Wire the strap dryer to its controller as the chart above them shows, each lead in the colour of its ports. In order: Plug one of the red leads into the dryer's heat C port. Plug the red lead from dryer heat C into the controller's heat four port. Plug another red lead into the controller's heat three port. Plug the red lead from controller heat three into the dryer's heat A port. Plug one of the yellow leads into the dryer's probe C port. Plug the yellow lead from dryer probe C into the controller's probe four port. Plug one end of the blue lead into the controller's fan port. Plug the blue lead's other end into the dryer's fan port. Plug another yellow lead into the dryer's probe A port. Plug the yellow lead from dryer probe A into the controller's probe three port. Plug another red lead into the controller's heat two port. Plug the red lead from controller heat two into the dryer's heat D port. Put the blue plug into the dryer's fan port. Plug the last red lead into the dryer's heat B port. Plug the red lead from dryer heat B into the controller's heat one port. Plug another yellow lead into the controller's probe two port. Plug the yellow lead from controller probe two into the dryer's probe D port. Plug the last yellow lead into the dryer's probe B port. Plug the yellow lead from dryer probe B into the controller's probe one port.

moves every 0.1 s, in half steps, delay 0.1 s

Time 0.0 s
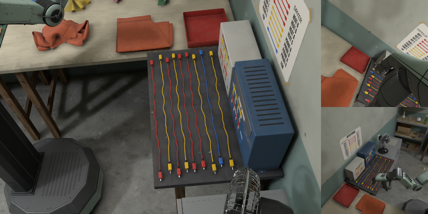C553 R437703589500600500600500498115t519487648i527625649m505626650r484626645e369708540

hold
Rm500498500
Ri497500500m500477498r500488501
Ri495500500m501448482r500451492
Ri493500499m502435455r502430465
Rm502453449r503439438
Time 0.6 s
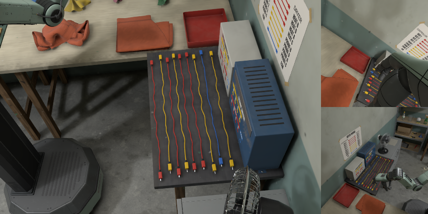C553 R437703589500600500600500498092t519487648i522623649m506573631r483577636e369708540

Rm502479464r504471444
Rm501495486
Rm500498492
Rm500500494
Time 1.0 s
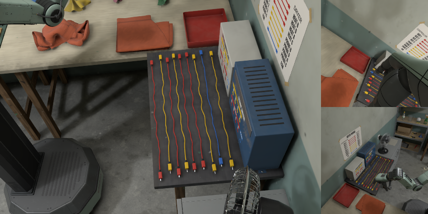C553 R437703589500600500600500498081t520487647i520621650m508552594r487548581e369708540

B503500499
B512500496
B523500492
B533500488
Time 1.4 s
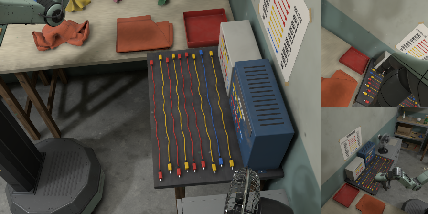C553 R442702587501600500600499497081t520487647i520621650m508553590r487548580e375708539

B542499485
B550499482
B554499483
B556499482
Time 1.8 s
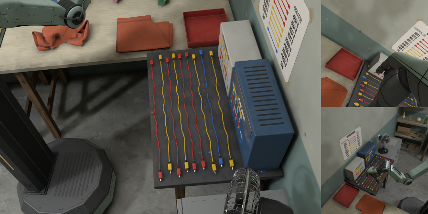C553 R466703580500600500600500492081t520487647i520621650m508553590r487548580e393708535

B555499481
B552499482
B547499484
B540499487
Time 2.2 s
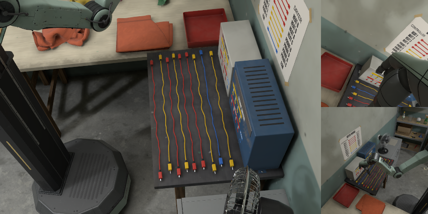C553 R499703567500600500599500486081t520487647i520621650m508553590r487548580e426708526

B530500490
B519500494
B509500497
hold
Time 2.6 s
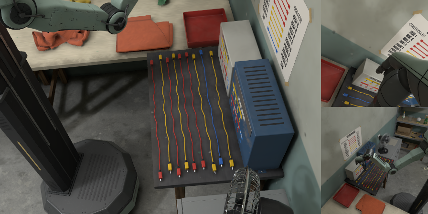C553 R511703563500600500599500484081t520487647i520621650m508553590r487548580e436708523

hold
hold
hold
hold
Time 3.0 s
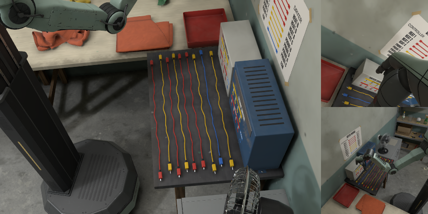C553 R510703563500600500599500484081t520487647i520621650m508553590r487548580e436708523

hold
hold
R499520495t500501500i500499500
R504546486t500504501i500496500
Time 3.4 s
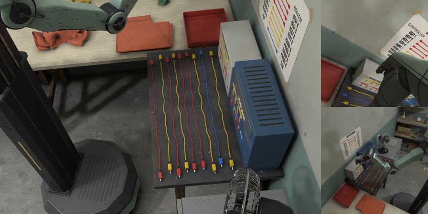C553 R510704562500600500599500484080t520487648i520620650m508553590r487548580e436710523

R510564464t500508501i500494500
R515570441t500510501i500494499
R515564420t500511500
R515552409t500511500i500495499
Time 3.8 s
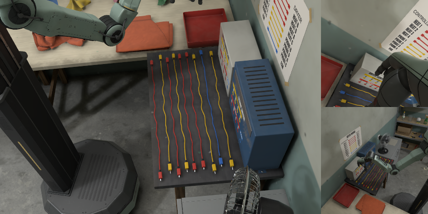C553 R513719550500600500599500484064t520498649i520610650m508553590r487548580e432720512

R515542406497500501500t500511500i500493500
R516536404492498502500t499511500i499490500
R517530403485496502500t500511500i500489500
R516526404480496502500t500511500i500489500
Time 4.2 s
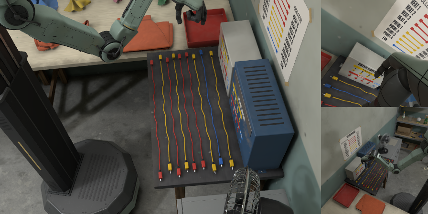C553 R516727529499600494599500486045t519512649i520599650m508553590r487548580e431727500

R514522403480496502500t500510500i500490500
R513520401480494502500t500509500i500490500
R512518400480494502500t500509500i500489500
R511518401482496503500t500509500i500489500
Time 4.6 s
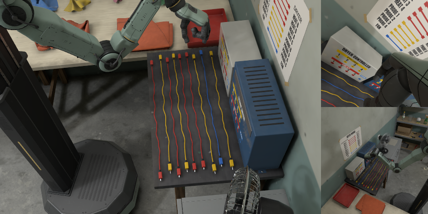C553 R519732506498598479600500490027t519523649i520587650m508553590r487548580e430731491

R509518400482496503500t500510500i500492500
R509516400480496502500t500510500i500494500
R507516399481496500500t500502499i501494499r500500499
R506514401481496500500t501514496i503481495m500500497r500501497
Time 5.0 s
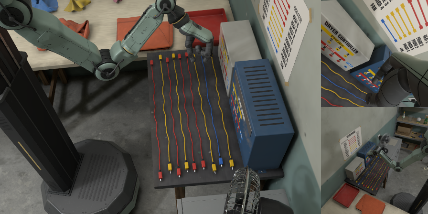C553 R521735483497594466600501493012t519534649i520578650m508553590r487548580e428734482

R504514400480496502500t500501500i500498500m500499500r500501500
R504514400481494500500t500501501m500500501r500500501
R503516399481494500500t500499501i500502501m500500501r500500501
R501514398479496499500t500500501i500503501
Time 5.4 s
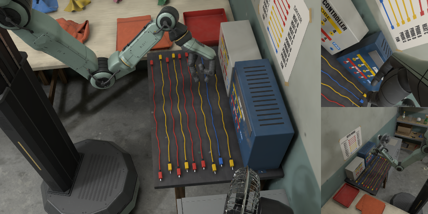C553 R523739460498588453600501497007t520537648i521573650m508552590r487548580e425737474

R500514400478496501500i500502500
R499516401478494501500
R497516400478492498500
R494518401475494499500
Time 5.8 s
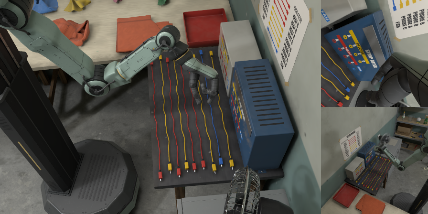C553 R523741440499581441600501501008t520537649i521575650m508552589r487549579e422738469

R493520403472494500500
R491524406471492499500
R492522420478492498500
R491520441487496499500
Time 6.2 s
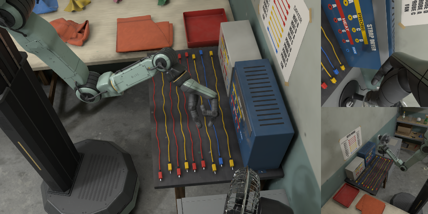C553 R521746416504567426600502507008t520537649i521575650m508552589r487549579e413742463

R492518463
R495516481
R497510493
R498504499498500499500
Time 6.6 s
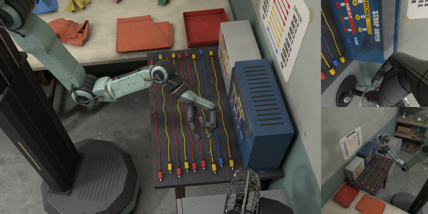C553 R520749410504565424600502507008t520537649i521575650m508552589r487549579e410743462

hold
hold
hold
R502506501e500506500
R502518501e500518500
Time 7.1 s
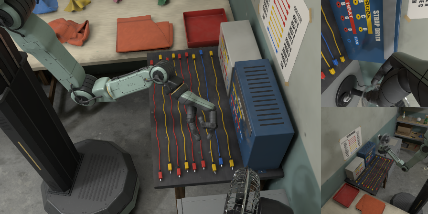C553 R520749410504564423600501507008t520537649i521575650m508552589r487549579e410744462

R500530500e500532500
R500540500e497540501
R500548500e495542501
R500548500e496542500
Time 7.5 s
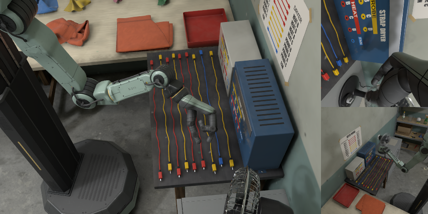C553 R520757410504564423600501507008t520537649i521575650m508552589r487549579e410752462

R500546500e497542501
R500540500e500540500
R500538500e500540500
R500538500e500540500
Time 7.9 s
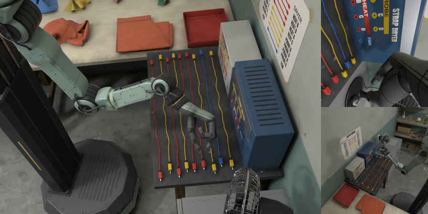C553 R520767410504564423600501507008t520537649i521575650m508552589r487549579e410761462

R499540502e498540499
R499540502e498540499
R500538500e500540500
R500538500e500540500
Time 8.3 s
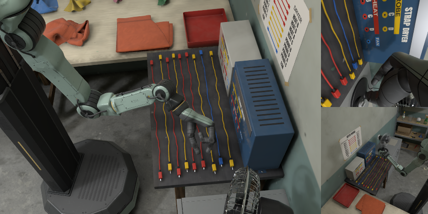C553 R520776410504564423600501507008t520537649i521575650m508552589r487549579e409770462

R500538500e500540500
R500538500e500540500
R500540500e500540500
R500534500e501540498
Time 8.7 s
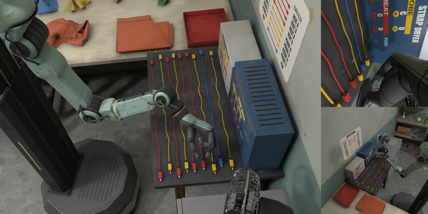C553 R520785410504564423600501507008t520537649i521575650m508552589r487549579e409779462

R500524500e504536498
hold
hold
hold
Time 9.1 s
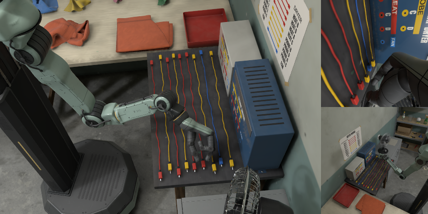C553 R520789410505564423600501507008t520537649i521575650m508552589r487549579e410783462

hold
hold
R503510499
R504520498
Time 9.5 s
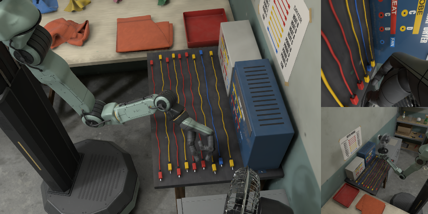C553 R520790410504564423600501507008t520537649i521575650m508552589r487549579e410783462

R504526498
R503530499
R503526499501500498500
R500520500
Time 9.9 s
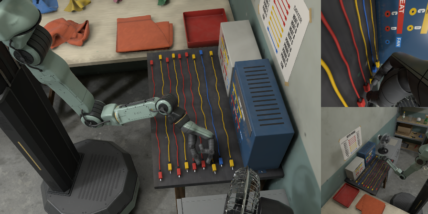C553 R521795410504564424600501507008t520537649i521575650m508552589r487549579e409783462

R500514500
R500510500
hold
hold
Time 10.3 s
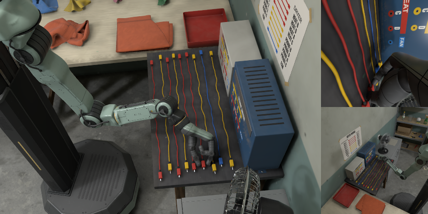C553 R521797410505564424600501507008t520537649i521575650m508552589r487549579e408784462

Rt500505500i500498501
R500504500t500506500i500496501
Rt500506500i501495500
Rt500506500i501493500
Rt500502499i501496499
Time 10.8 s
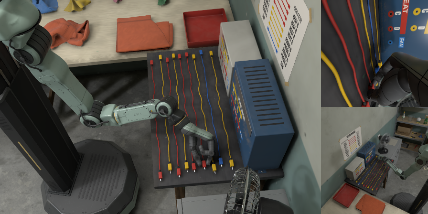C553 R521797410505564424600500507002t520542649i521573651m508552589r487549579e408784462

Rt501508497i502490497m500500499r500500499
Rt502514495i503484494m500500496r500500496
Rt502518493i504479492
Rt502517494m500500496r500500496
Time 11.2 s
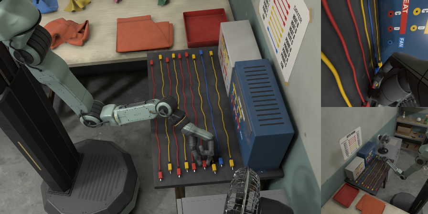C553 R521797410505564424600500507000t520544649i521572651m508553588r487549578e408784462

Ri503480493m500500496r500500497
Rm500500496r500500497
Rm500500496r500500497
R498498499m500500496r500501497
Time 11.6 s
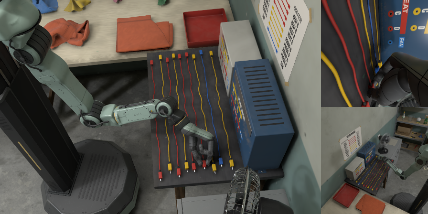C553 R521797410505564424600500507000t520544648i521571651m508553582r487549573e408784462

R498486499
R502460501499498502500t502515495i503483494m500500497r500501497
R503432502500492500500t501509497i502489496m500501497r500501497
R505416508500484500500t501508498i502490497
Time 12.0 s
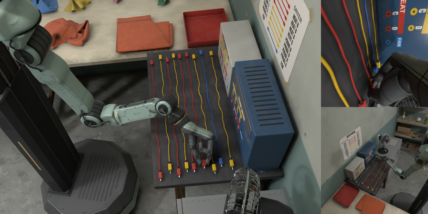C553 R521791410506564423600501509000t520544648i521571651m508553578r487550569e410783462

R507412511500474500500m500501498r499501498
R510420518502466501500t502511497i502488497r499501499
R514438523502462501500t502513496i502487496
R518458527500462500500t502515495i502485495
